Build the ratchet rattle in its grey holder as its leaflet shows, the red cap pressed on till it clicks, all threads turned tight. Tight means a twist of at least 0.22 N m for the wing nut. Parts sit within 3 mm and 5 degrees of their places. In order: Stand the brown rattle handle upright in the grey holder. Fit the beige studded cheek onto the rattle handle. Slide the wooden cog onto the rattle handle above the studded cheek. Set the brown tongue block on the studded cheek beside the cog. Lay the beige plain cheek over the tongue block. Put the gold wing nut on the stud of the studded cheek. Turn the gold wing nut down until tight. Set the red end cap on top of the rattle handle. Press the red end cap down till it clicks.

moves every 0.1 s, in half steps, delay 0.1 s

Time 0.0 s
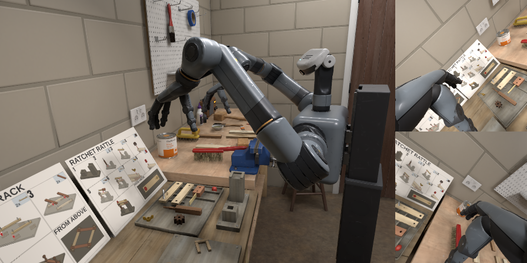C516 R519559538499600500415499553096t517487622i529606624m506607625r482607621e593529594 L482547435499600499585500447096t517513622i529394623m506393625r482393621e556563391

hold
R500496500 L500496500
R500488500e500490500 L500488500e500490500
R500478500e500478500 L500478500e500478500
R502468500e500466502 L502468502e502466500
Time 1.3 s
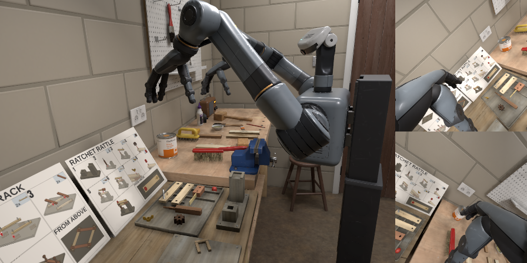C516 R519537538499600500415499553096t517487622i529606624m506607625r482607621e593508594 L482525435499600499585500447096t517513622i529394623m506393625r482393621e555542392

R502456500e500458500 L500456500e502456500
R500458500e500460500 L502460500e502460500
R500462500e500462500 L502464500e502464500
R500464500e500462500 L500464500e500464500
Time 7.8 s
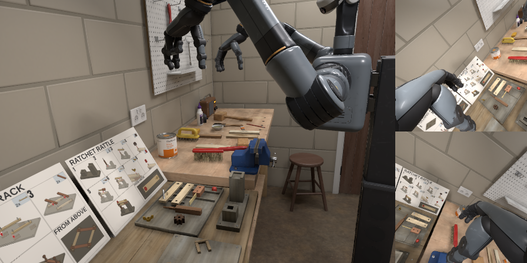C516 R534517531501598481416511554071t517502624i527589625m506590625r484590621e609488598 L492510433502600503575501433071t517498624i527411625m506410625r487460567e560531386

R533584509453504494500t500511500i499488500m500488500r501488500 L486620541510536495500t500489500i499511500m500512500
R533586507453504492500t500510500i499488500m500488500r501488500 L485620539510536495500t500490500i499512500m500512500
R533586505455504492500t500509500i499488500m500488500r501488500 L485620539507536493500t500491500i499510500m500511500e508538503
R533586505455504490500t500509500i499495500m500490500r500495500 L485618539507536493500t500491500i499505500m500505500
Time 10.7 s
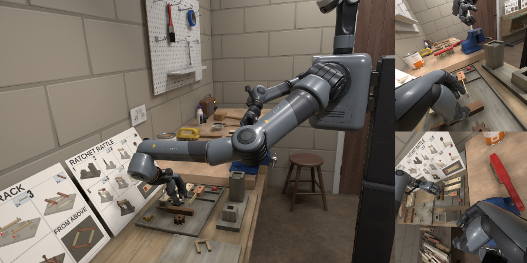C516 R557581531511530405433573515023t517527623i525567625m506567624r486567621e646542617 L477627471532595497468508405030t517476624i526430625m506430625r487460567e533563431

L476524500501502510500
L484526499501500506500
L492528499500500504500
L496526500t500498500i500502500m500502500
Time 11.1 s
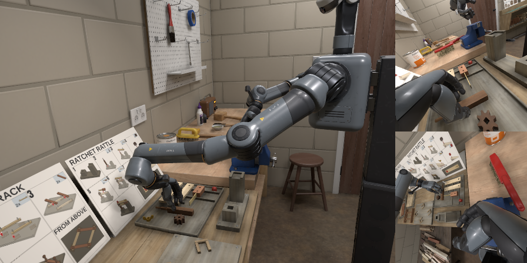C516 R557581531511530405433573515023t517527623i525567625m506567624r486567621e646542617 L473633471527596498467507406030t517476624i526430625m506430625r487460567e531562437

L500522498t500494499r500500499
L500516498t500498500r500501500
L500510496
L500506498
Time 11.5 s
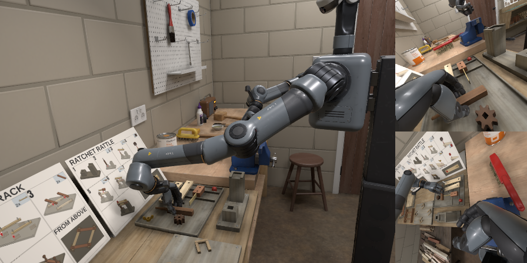C516 R557581531511530405433573515023t517527623i525567625m506567624r486567621e646542617 L473636471527596498467507406025t517473624i525432625m506432624r487460567e530562440

L500504498
Lr500499500
hold
Lt500497500i500503500m500503500
Lt500495500i500505500m500505500
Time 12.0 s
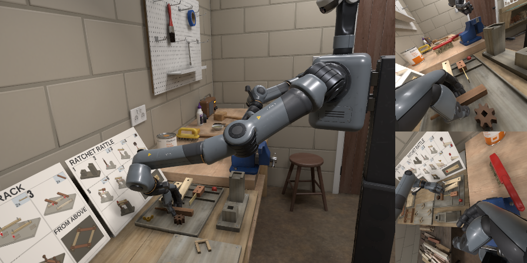C516 R557581531511530405433573515023t517527623i525567625m506567624r486567621e646542617 L473637471527596498467507406025t517474624i525432625m506432624r487460567e529562441

Lt500494500
Lt500495500i500505500m500505500
Lt500500499i500501500m500502500
Lt501488496i500506498m500505498r500500499
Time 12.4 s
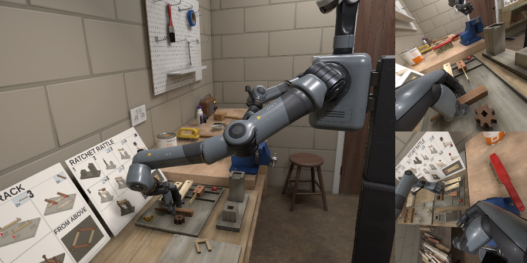C516 R557581531511530405433573515023t517527623i525567625m506567624r486567621e646542617 L473637471527596498467507406017t517470624i525436625m506437625r487459567e529562441

L500500500t502476491i499511496m500510495r500500497
Lt504467486i499516494m500514493
Lt504469487r500500497
Lr500500497
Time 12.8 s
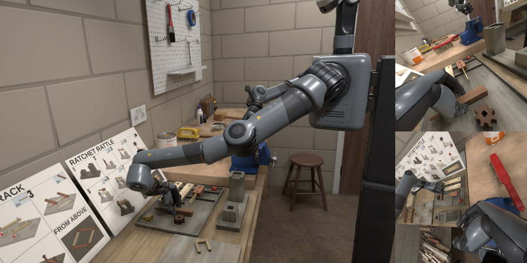C516 R557581531511530405433573515023t517527623i525567625m506567624r486567621e646542617 L472637471527596498467507406014t517468623i525437624m506438624r487459564e529562441

Lr500500497
Lm500514493r500500497
hold
Lr500500497
L500494500
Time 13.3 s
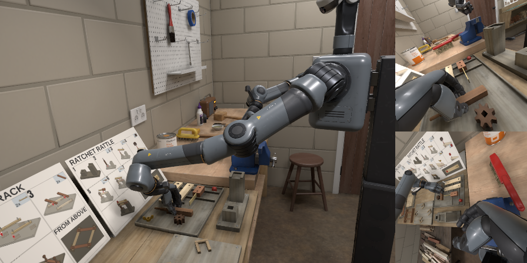C516 R557581531511530405433573515023t517527623i525567625m506567624r486567621e646542617 L472637471527596498467507406014t517468623i525437624m506438624r487459560e529562441

L502488498500500502500
L511474493503500508500r500499498
L523462488507500513500
L535454483510500521500e562512384
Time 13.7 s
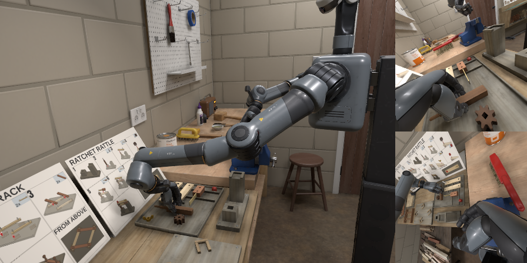C516 R557581531511530405433573515023t517527623i525567625m506567624r486567621e646542617 L474633470523597499467507406014t517468623i525437624m506438624r487459557e535565428

L546450480513500529500r500498499
L554448479517500535500
L562448476520502540500
L574452473522502548500e630504404
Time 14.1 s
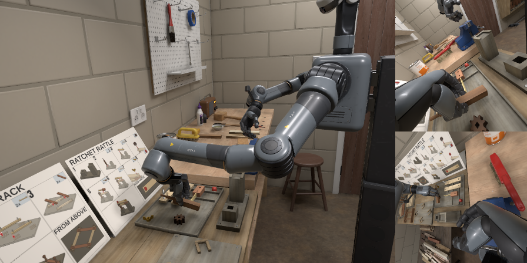C516 R557581531511530405433573515023t517527623i525567625m506567624r486567621e646542617 L482623465500600509466508406014t517468623i525437624m506438624r486457556e554564403

L582454471523500554500e657510418
L589454466525498560500e683512437
L595456463528498568500
L597464463529498572500
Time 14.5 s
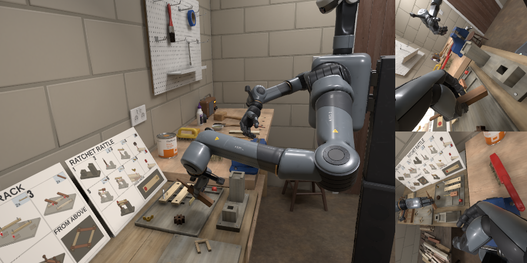C516 R557581531511530405433573515023t517527623i525567625m506567624r486567621e646543617 L499612459460588525462509408014t517468623i525437624m506438624r486457556e592567389

L593470468527496572500
L584482474522496570500
L573494481520496566500
L551508491515498555500
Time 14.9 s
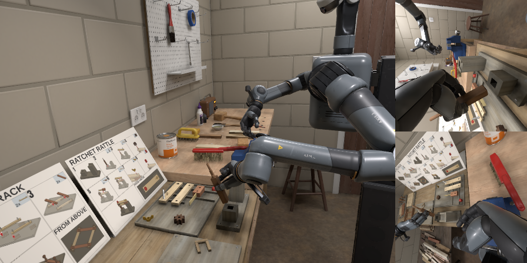C516 R557580531511530405433573515023t517527623i525567625m506567624r486567621e645542617 L517606453422551536460505408014t517468623i525437624m506438624r486457556e633568403

L532518499510498541500
L514520505504500524500
L502518504501500510500
L498510502
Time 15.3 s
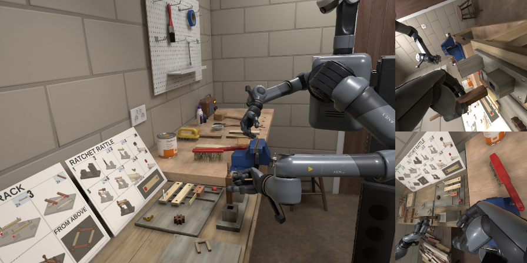C516 R557581531511530405433573515023t517527623i525567625m506567624r486567621e646542617 L523608453411527538460500408014t517468623i525437624m506438624r486457556e641571414

hold
hold
hold
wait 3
L502502500498500500500
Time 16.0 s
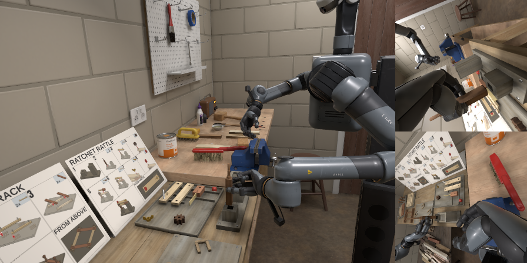C516 R557581531511530405433573515023t517527623i525567625m506567624r486567621e646542617 L523609453411526538461500408014t517468623i525437624m506438624r486457556e640571414

L502506502
L502508502496500500500
L502510500496500500500
L502508500496500500500
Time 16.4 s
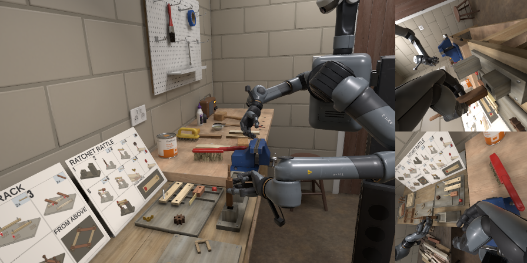C516 R557581531511530405433573515023t517527623i525567625m506567624r486567621e646542617 L524610453411527537460497408014t517468623i525437624m506438624r486457556e641571414

L502504500
hold
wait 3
Lt505471487i499516494
hold
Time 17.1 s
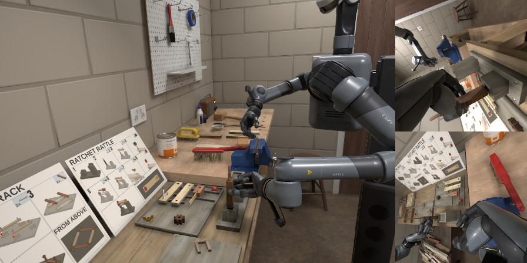C516 R557581531511530405433573515023t517527623i525567625m506567624r486567621e646542617 L524611453411527537461496408014t517468623i525437624m506438624r486457556e641571414

hold
hold
L500502500
L500504500
L500506500
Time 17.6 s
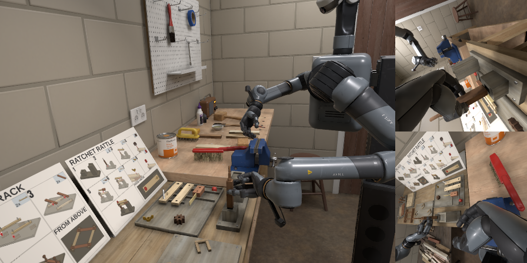C516 R557581531511530405433573515023t517527623i525567625m506567624r486567621e646542617 L524611453411527537461496408014t517468623i525437624m506438624r486457556e641571414

L500508500
L500510500
L500508500
L500508500
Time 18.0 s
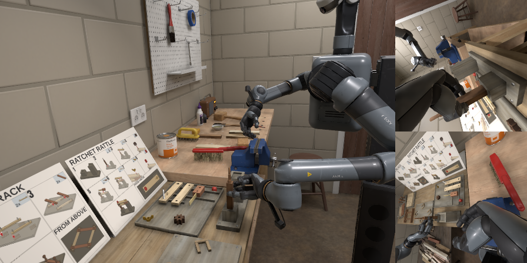C516 R557581531511530405433573515023t517527623i525567625m506567624r486567621e646542617 L524613453411527537461496408014t517468623i525437624m506438624r486457556e640572414

hold
hold
hold
L500502500
L500508500
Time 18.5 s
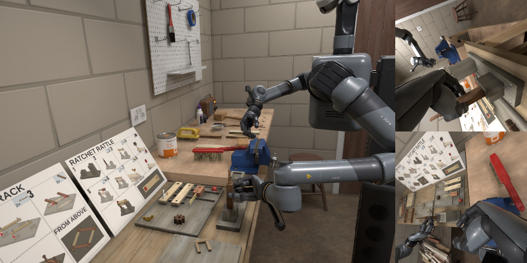C516 R557581531511530405433573515023t517527623i525567625m506567624r486567621e646542617 L524614453411527537461496408014t517468623i525437624m506438624r486457556e640572414

L500516500
L502522502
L502528502
L500528500
